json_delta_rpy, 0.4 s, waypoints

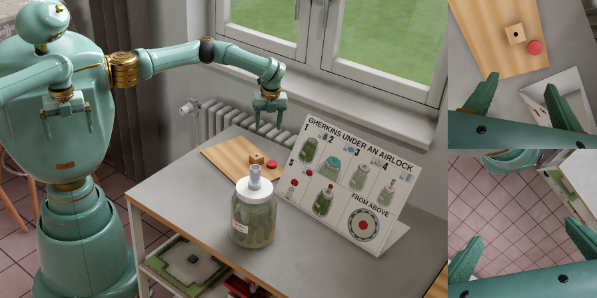R 283 34 323, 0 0 -100, 0 100 0, 110. L 275 688 202, 0 -1 -100, 27 96 -1, 62. Base. Camera 1674 23 1177, -77 28 -57, 34 94 0

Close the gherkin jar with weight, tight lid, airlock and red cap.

{"right": {"position": {"x": -0.2, "y": 0.1, "z": 0.2}}, "left": {"position": {"x": -11.4, "y": 24.8, "z": -91.5}, "rotation": {"roll": 0.6, "pitch": -0.1, "yaw": 27.8}}}
